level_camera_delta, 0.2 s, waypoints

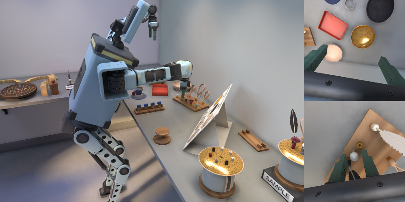R 235 707 1548, 0 100 0, 19 0 98, 32. L 8 352 1889, 0 100 0, -29 0 96, 110. Base. Camera 774, 0 44 90, 100 -1 0

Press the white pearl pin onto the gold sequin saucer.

R500506500499501500500 L501499500500500500500 B500500500
